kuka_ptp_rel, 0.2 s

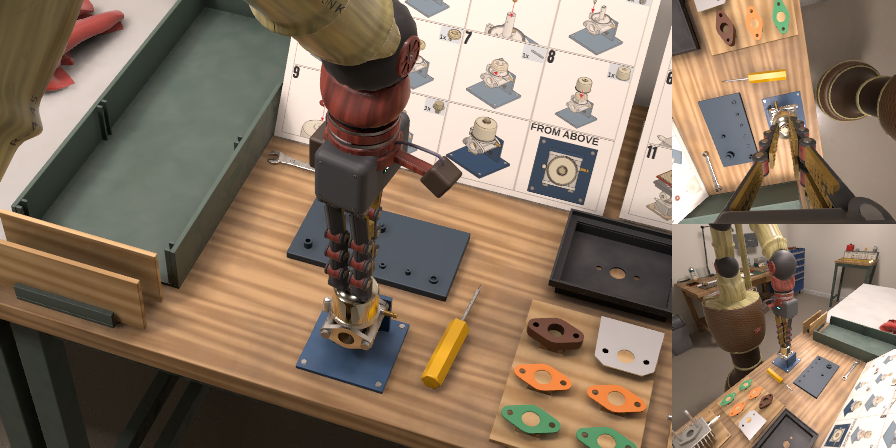R joints 19 15 25 98 0 41 -93, 548 -175 124, 0 0 -100, -97 26 0, 16. Torso joints 246. Base. Camera -183 -324 947, 68 16 -71, 25 -97 2

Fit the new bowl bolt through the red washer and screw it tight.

PTP_REL {A1 -0.03, A2 -0.19, A3 0.14, A4 -0.01, A5 0.12, A6 0.03, A7 -24.82}
